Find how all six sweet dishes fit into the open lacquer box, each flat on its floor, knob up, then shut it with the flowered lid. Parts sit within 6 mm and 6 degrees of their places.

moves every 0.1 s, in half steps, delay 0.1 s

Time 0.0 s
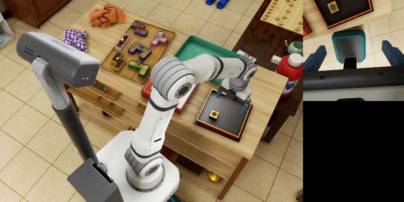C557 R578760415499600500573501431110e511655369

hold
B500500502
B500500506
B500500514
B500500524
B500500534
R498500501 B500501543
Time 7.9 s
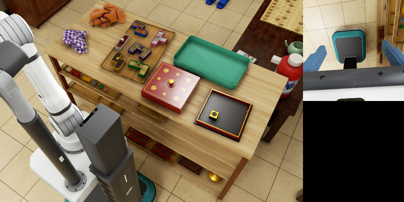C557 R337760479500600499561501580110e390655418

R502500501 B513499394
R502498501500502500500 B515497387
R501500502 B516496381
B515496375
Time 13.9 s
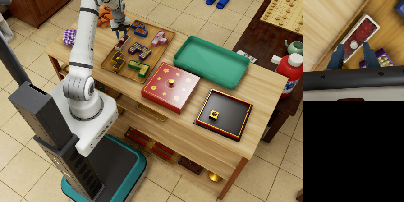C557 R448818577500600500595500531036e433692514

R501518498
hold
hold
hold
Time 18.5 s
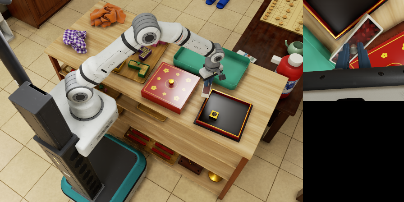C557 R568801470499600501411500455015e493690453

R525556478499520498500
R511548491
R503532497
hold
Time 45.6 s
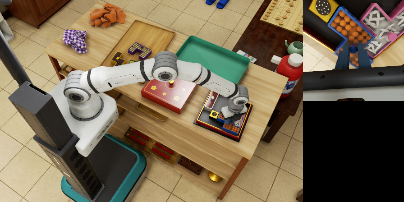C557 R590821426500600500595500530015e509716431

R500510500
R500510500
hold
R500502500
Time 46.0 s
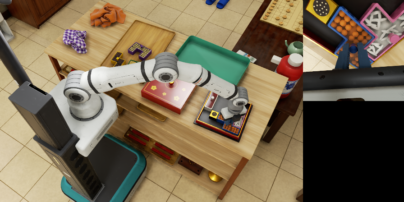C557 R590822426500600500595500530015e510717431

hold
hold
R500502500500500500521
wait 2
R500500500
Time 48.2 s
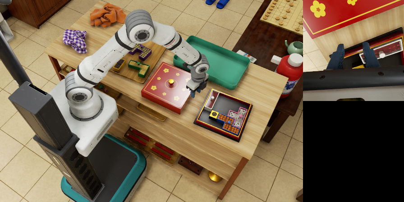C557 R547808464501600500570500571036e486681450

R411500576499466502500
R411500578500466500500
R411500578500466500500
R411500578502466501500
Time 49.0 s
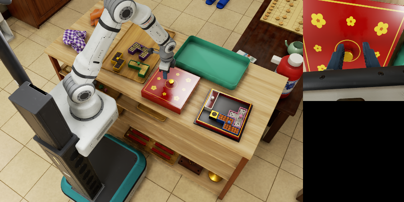C557 R508808498501600499526501597036e465671469

R411500578501470502500
R411500578501470502500
R411502578500472500500
R409504578500474500500
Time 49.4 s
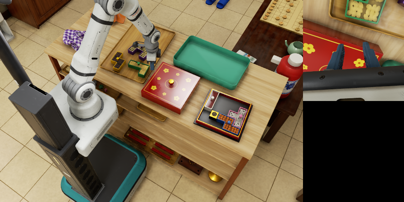C557 R492808512500600500507500600036e458670476

R417514572502478501500
R430526563501480502500
R450534544501486502500
R472538525499492502500
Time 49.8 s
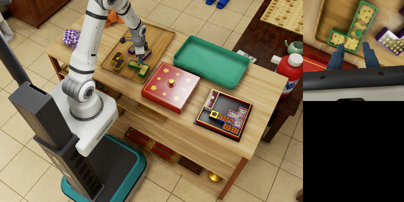C557 R477811525501600500491500600036e450672485

R491530510502496501500
hold
hold
R501498498500500500500
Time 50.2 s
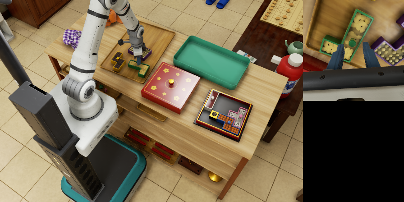C557 R474816528500600500489500599036e450675490

R500500500
hold
R498508499
R499522498
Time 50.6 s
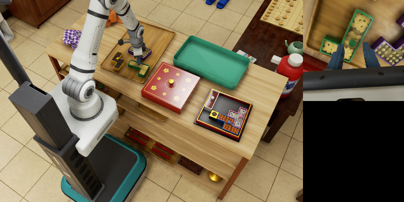C557 R474816528500600500489500599036e450675490

R499530498
R499528498
R499518498500498500500
hold
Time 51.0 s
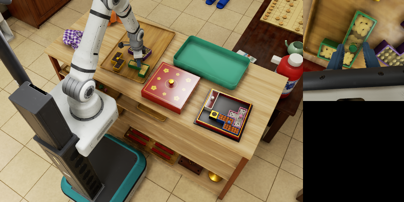C557 R474822527500600500488500599036e452679494

R500502500
hold
hold
R500498500500500500464
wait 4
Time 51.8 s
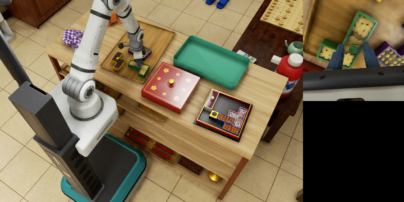C557 R474822527500600500488500599036e452679494

hold
hold
hold
R500484500
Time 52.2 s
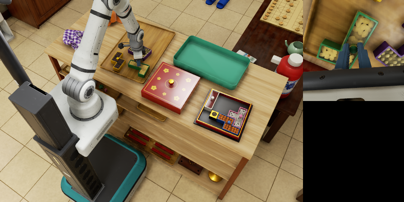C557 R474822527500600500488500599015e452679494

R500454500
R507424492500508500500
R516404480500524500500
R536410463500540500500
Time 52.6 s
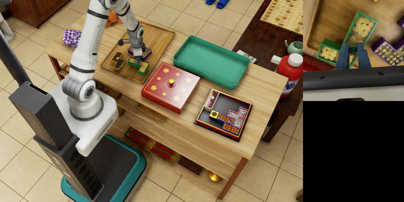C557 R474814527500600500489500599015e450674489

R555434445500550500500
R567462434500556500500
R570484431500560500500
R568496432498560499500
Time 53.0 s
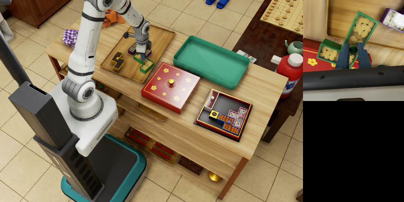C557 R484800517500600501522499597015e449666475

R567500434498560499500
R564500437498558499500
R562500439500558500500
R559498440500560500500
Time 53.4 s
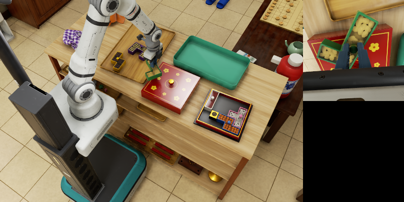C557 R499800502500600500565500576015e457666467

R558498442500560500500
R558500442498558499500
R556500443498558499500
R556500443498560499500
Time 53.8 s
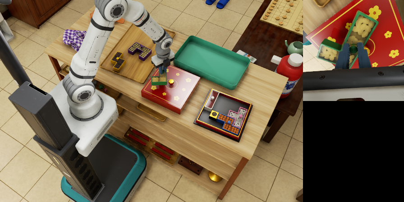C557 R511800489499600500590500543015e463667461

R555498445501560498500
R555498445501558498500
R555498445500558500500
R556500443500558500500
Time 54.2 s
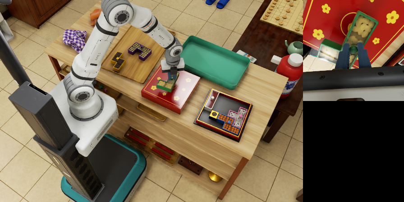C557 R521800480500600500600500507015e467668457

R556500443498558499500
R556498443498560499500
R556498443500560500500
R558498442500558500500
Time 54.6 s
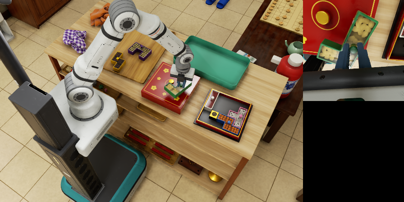C557 R534800467500600500592500460015e474672450

R559500440500558500500
R559498440500558500500
R562498439501560498500
R565498435499560498500
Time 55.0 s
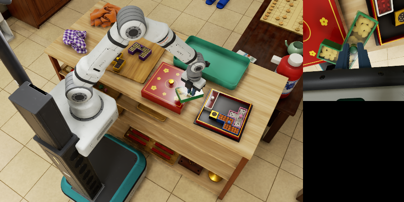C557 R546800454499600500567501426015e481676444

R568500432498558499500
R570506431500558500500
R573514428500558500500
R565532435500552500500
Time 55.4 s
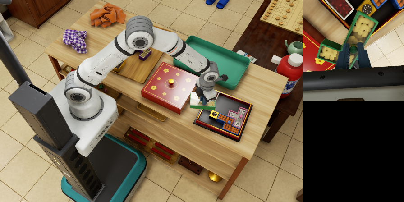C557 R560801440500600500531500405015e489684437

R547550451501542498500
R527558472501526498500
R512548489499512498500
R502532499
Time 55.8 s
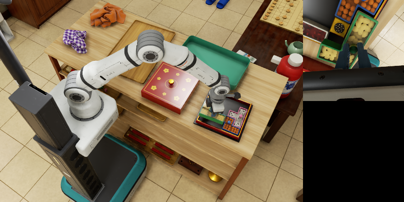C557 R569809432500600500506500400015e496692434

R499514502500500500500
hold
hold
hold
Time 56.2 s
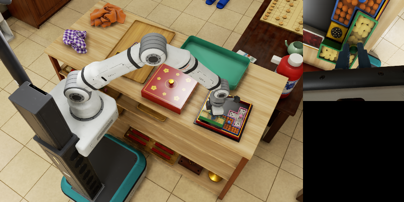C557 R569814431500600500504500400015e498694433

R499500502502500501500
R500504500504498499500
R500508500506498500500
R501510498
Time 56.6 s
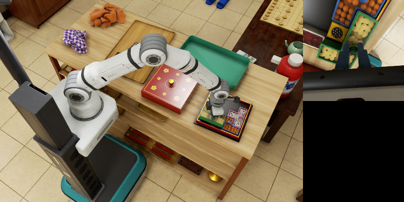C557 R569815431500600502505502400015e498695433

R500510500
R500510500
R500510500
R500510500
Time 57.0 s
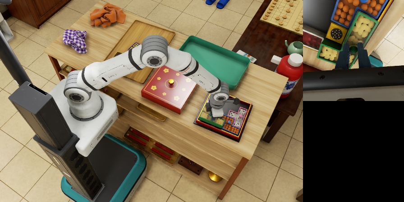C557 R569817431500600503505503400015e499696433

R500510500
R500512500
R500512500
R500512500
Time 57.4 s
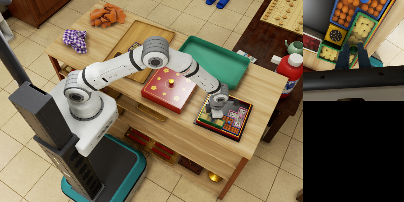C557 R569820431500600503505503400015e500698433

R500510500
R500510500
R500510500
hold
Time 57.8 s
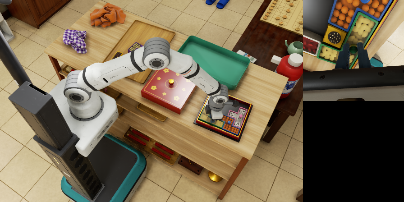C557 R569822431500600503505503400015e501699432

R498502499
hold
hold
R500498500
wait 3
R500500500500500500521
hold
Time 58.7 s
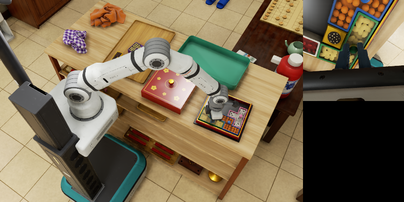C557 R569822431500600503505503400015e501699432

hold
hold
hold
hold
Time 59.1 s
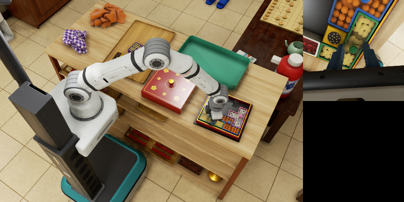C557 R569822431500600503505503400036e501699432

R500490500
R498464501
R486440511500502500500
R459432532500504500500
R434446554500508500500
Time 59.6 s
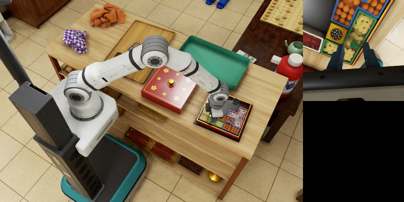C557 R568816432500600503505503400036e498695433

R417466570500508500500
R412486574500508500500
R409496576499508502500
R409500576499510502500
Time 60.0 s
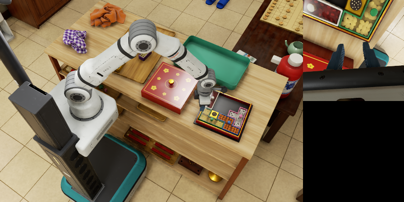C557 R551808447501600503499503400036e485680442

R409500576500510500500
R409500576500512500500
R410500574499512502500
R410500574499510502500
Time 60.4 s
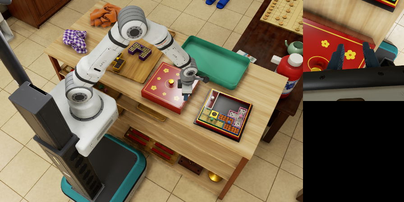C557 R532808463501600502491502400036e476673451

R409500576502510501500
R409498576502512501500
R409500576499512502500
R409500576499512502500
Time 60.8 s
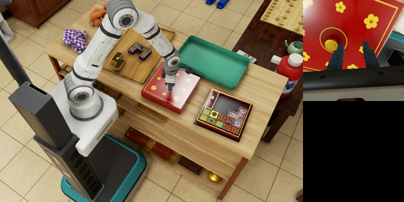C557 R513807478501600501483501402036e467669459

R409500576502512501500
R407500575502512501500
R407500575499512502500
R409500578499510502500
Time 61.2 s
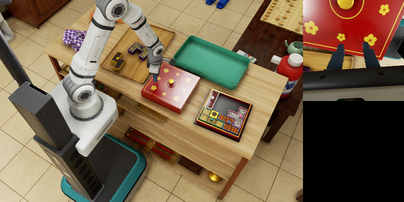C557 R497808491501600501475501403036e460667466

R411500578502510501500
R409500576502510501500
R409500576501512502500
R409500576499510502500
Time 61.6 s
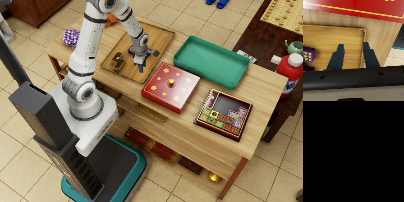C557 R479808507501600500468501405036e450666475

R409500576499510502500
R407500577501510502500
R409504578501510502500
R414510575501508502500
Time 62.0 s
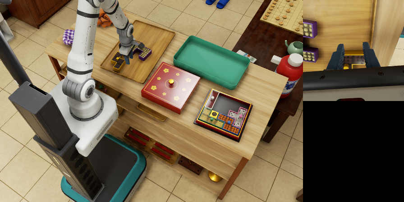C557 R458808524500600500460500408036e437667485

R425522564499506502500
R442532550500506500500
R466536532
R485532514
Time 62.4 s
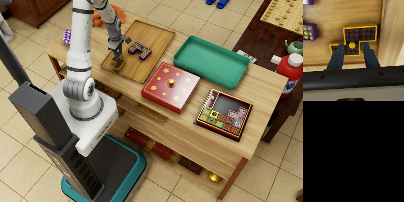C557 R445812535501600499456500410036e432671493

R497518503
hold
hold
hold
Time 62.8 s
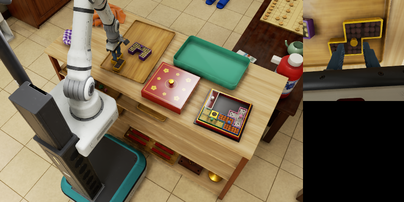C557 R443816537500600500456500410036e432674497

R502516499
R502530499501502502500
R502534499
R503526497500502500500
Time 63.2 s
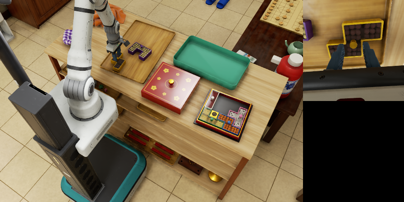C557 R443819537500600500455500411036e432676499

R501514498
hold
hold
hold
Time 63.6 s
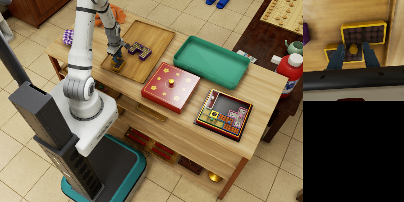C557 R443823537500600500455500411036e433678501

R501498498500500500464
hold
R500500500
hold
hold
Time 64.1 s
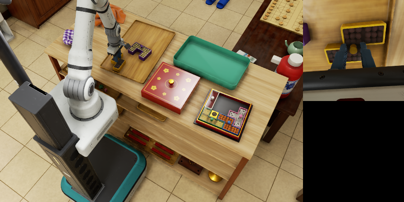C557 R443823537500600500455500411016e433678501

hold
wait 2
R500482500
R501454498
R508424494500504500500
